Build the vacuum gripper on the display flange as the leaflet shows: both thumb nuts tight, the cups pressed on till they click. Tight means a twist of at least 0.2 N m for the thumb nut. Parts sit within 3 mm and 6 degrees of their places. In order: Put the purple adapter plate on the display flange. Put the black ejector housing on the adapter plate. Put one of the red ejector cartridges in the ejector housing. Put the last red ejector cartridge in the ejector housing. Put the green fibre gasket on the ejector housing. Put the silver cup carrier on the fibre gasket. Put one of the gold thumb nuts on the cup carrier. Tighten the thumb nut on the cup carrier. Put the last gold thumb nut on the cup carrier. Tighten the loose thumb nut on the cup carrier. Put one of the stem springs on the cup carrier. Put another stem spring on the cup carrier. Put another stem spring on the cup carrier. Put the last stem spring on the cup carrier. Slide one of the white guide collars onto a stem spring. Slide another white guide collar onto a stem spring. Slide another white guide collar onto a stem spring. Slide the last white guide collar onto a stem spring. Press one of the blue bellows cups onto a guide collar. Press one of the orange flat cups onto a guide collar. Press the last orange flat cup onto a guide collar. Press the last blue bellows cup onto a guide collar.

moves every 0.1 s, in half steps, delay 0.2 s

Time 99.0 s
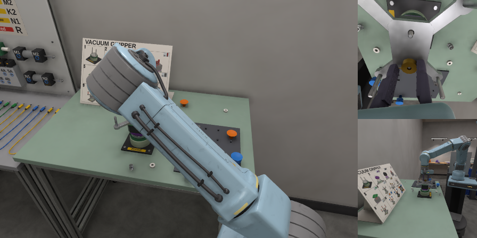C539 R472633416499600500487500599031e479553340

R511478493500470500500
R511492491500464500497
R511500489500462500500
R511504491500462500500
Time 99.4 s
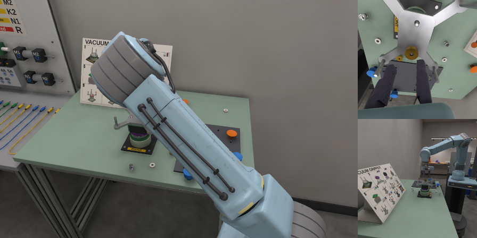C539 R473626415499600500474499596036e482547338

R511504491500464498500
R513504489500462498500
R513504489500462500500
R513504491500462500500
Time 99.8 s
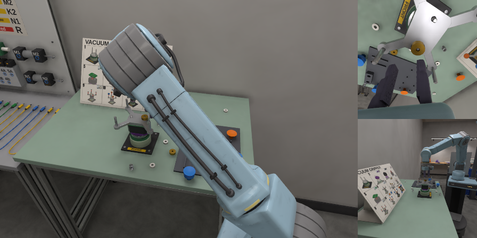C539 R476626413499600500447499585033e486543338

R513504491500464498500
R511504489500464500500
R511504489500464500500
R513504489500462500500
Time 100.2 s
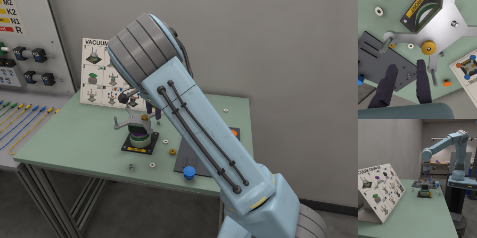C539 R479627411499600500425500566033e490539339

R513504491500462500500
R513506491500462498500
R511504489500464498500
R511504489500464500500
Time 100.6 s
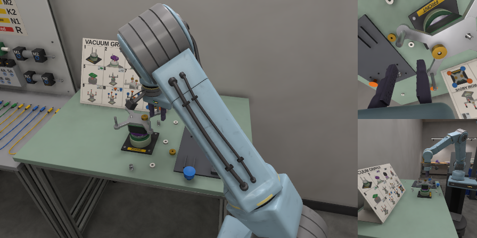C539 R481628409499600500410499543033e495536339

R513504491500462500500
R513504491500462500500
R511506489500464500500
R511504489500464500500
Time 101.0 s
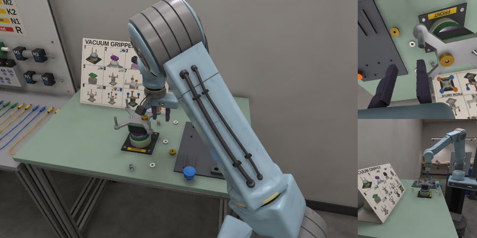C539 R484629406499600500401499515033e499533340

R513504491500462500500
R513504491500462500500
R511504489502462498500
R511504489500462498500
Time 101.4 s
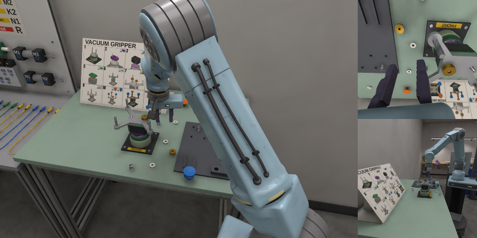C539 R487630404499600499401499487033e503531340

R511504489500464500500e512492499
R513504491500464500500
R513504489500462500500
R513504491500464500500
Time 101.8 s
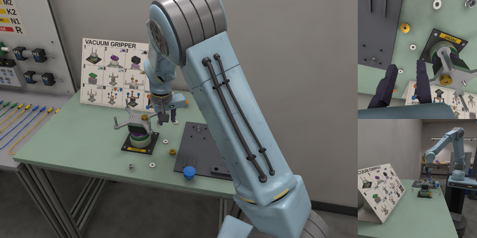C539 R489631402500600499408499460033e506529341

R513504491500464500500
R511504489500462500500
R513506489500462500500
R511508491500462500500
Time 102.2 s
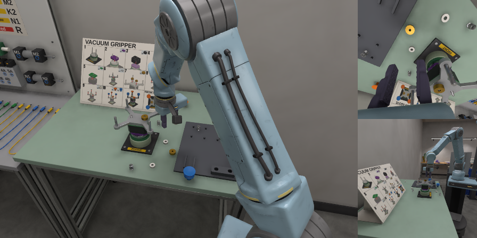C539 R492632400500600499423499436033e510527341

R511516489500462500500
R513540489500464500500
R511564491500466500500
R507586493500474500500
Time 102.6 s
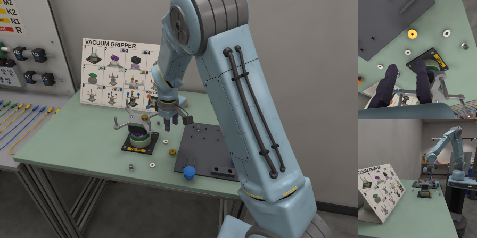C539 R495634398499600499445499416033e514526342

R504594496500484500500
R502580498
R502554500
R502528498502500500500
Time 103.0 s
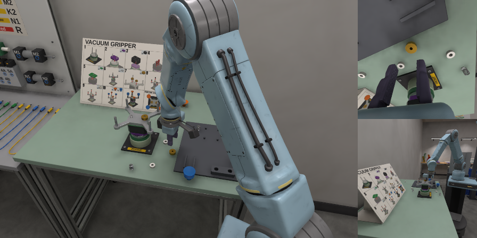C539 R496651396500600499463499407033e512533352

hold
hold
hold
R498506502
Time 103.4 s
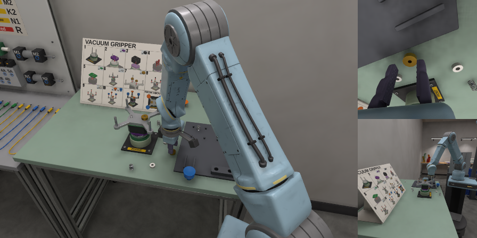C539 R497659396500600500464499407033e511537356

R498514502500502498500
R498520500
R500522500500500500494
R502516502
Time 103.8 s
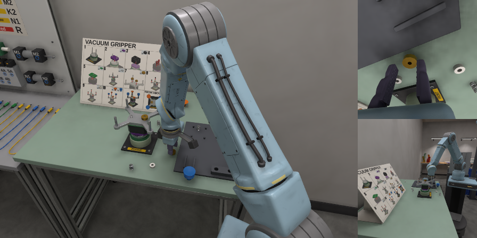C539 R496661396501600500463500407033e510538357

hold
R500500502500500500504
R500498502500500500490
hold
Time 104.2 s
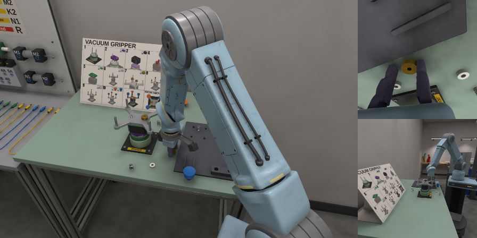C539 R497663396500600499463500407033e509540359

R500500500
R500500500500500500489
hold
hold
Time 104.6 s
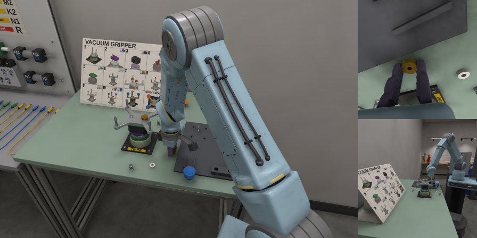C539 R497663396500600499463500407023e509540359

hold
hold
R500498500
R500486500
R500472500
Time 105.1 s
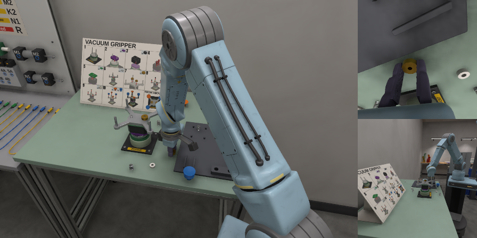C539 R497663396500600499463500407022e509540359

R500458498
R498452498
R498458500
R498470502
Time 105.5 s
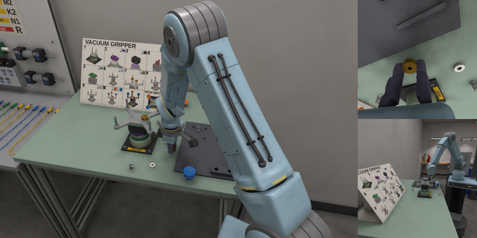C539 R497657396500600499463500407022e510537356

R500484502
R500494500
hold
hold
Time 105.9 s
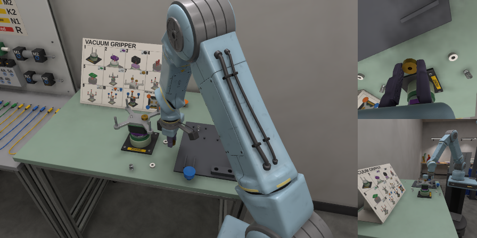C539 R496651396500600499463500407022e512533352

hold
hold
R498502500
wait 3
R500474500
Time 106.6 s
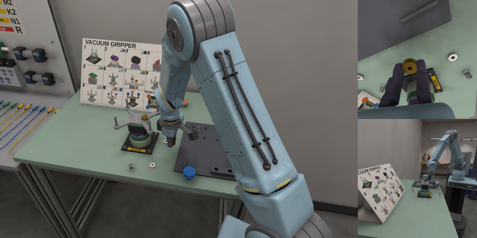C539 R496651396500600499463500407022e512533352

R498446502
R494420502500498500500
R487406507e514464451
R473398512500494500500
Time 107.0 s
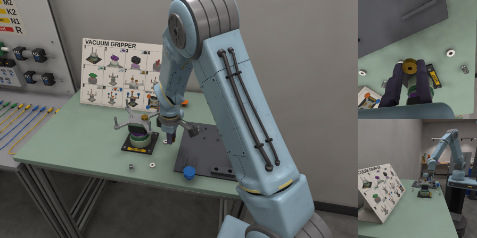C539 R496645397500600500463500407022e513530349

R455404518500490500500
R436426529500486498500
R417450537500484498500
R403478542498482498500
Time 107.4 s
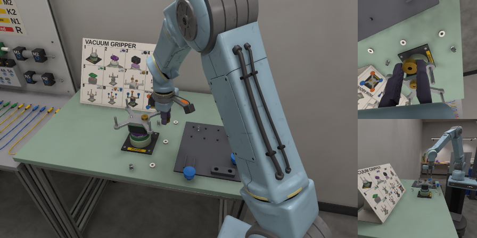C539 R491626398500600500466500406022e516523340

R401500544498480500500
R411526539500480500500
R426546530500484500500
R455554520500492500500
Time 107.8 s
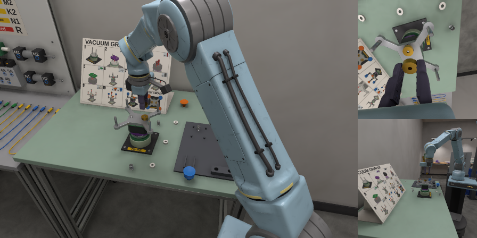C539 R470618408502600499480499402022e507531345

R483550509
R498530500
hold
R500500500
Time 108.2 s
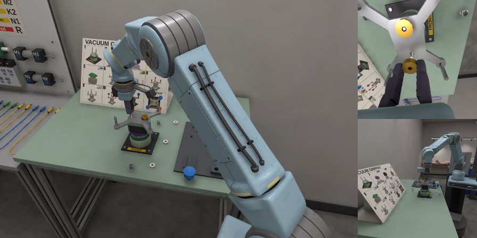C539 R460628412502600499488499401022e500541352

hold
hold
R502504500500498502500
R500508500
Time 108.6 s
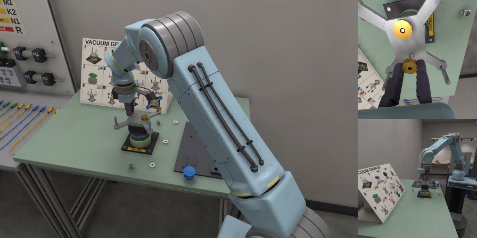C539 R459629412502600499488499401022e500541352

R500510500
R500510500
R500510500
R500510500
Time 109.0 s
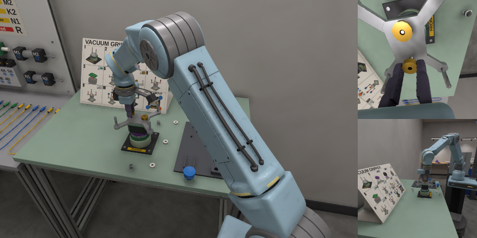C539 R460631412501600499488499401022e500541352

R500508500
R500504500500504500500
R498502500500522500500
R496502502500546500500
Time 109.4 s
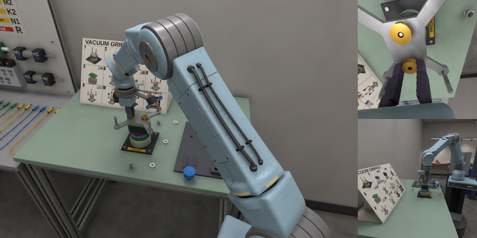C539 R460633412501600499488499401022e499542353

R494502502500574500500
R492502505500596502500
R493502507500608502500e462518481
R493502509500608500500
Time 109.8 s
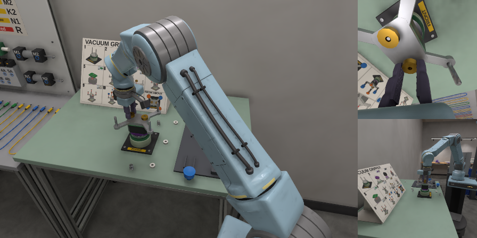C539 R458633413500600499449499414022e496543351

R495502508500608500500
R497502510500608500500
R499502510498608500500
R501500510500608502500
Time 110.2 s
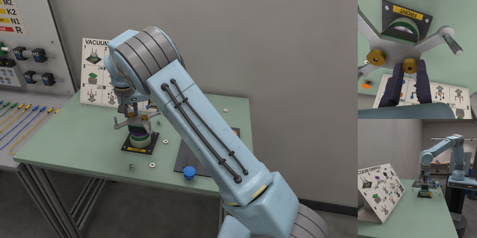C539 R457633414500600499405499469022e489547348

R503500510500608502500
R505500508500608502500
R507500507500608502500
R508500505500608502500e469528484
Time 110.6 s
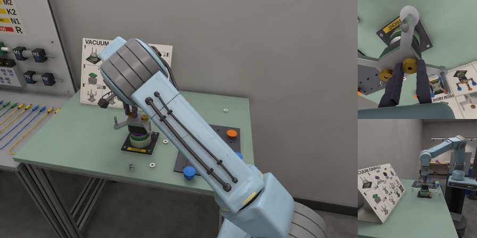C539 R458633417499600499417500556022e483552345

R508500503500608502500
R508500501500606502500
R508500499500606502500
R508500497500606502500
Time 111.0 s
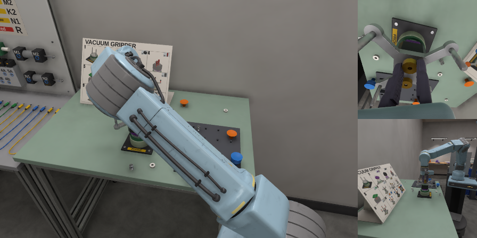C539 R460633418499600500483500599022e477558342

R508500495500604500500
R505500494500604500500
R504500494500586502500e475534484
R502500494500562502500
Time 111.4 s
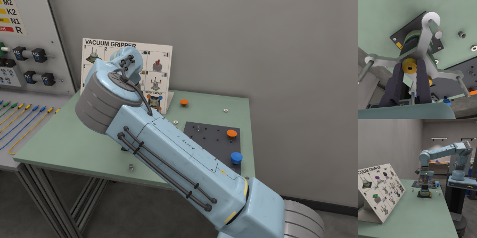C539 R462633417500600500559500581022e471564338

R500500496500532500500
hold
hold
R502500502500500500515
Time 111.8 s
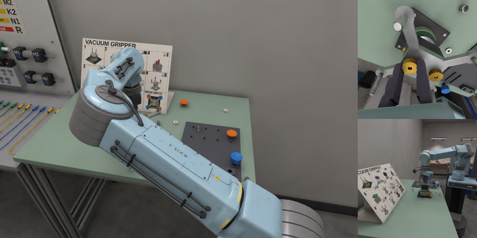C539 R463633416500600500585500553022e467569336

R504498504500496498509
R502498506500476498500
R498500506500450500500
R495500508500422500500
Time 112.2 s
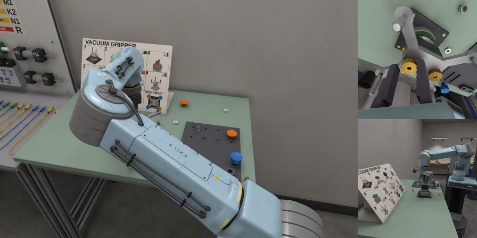C539 R463633417501600500583499555031e467569336

R491500509500400498500
R489500507500390500500
R486500503500390500500
R486500501500388500500
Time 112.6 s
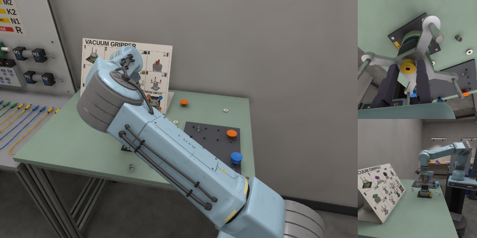C539 R462633418500600500544499590031e472564339

R484500497500388500500e523476514
R486498495500390500500
R487500491502388498500
R491500489502388498500
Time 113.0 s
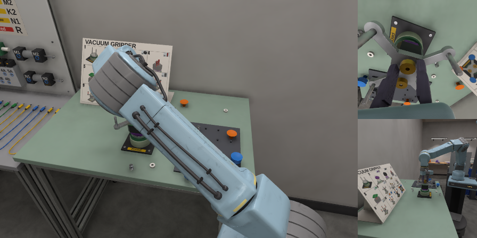C539 R458633418499600500453499588031e478557343

R495500486500388500500
R497500486500390500500
R499500486500388500500
R501500486500388498500
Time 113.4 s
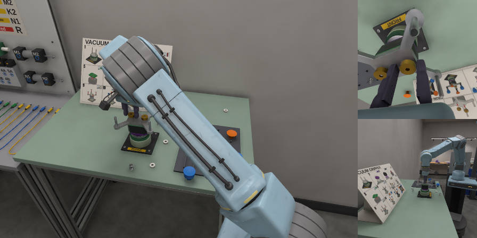C539 R457633416498600500403498523031e484551345

R505500488500390498500
R507500487500390500500
R509500489500392500500e529482512
R513500493502390500500
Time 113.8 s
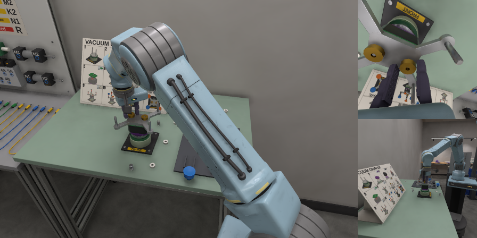C539 R457633413499600499419498442031e491546349

R513500493500390500500
R516500497500388500500
R516500501500388500500
R514500503500388500500
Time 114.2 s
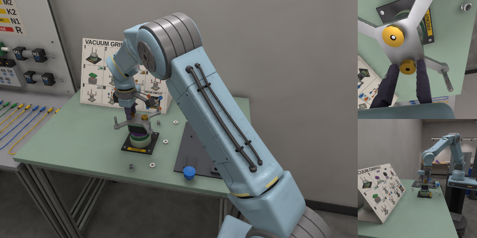C539 R459633411499600498478498402031e499542352

R513500507500390500500
R511500509502388500500
R509502511502394500500
R507500509500412500500
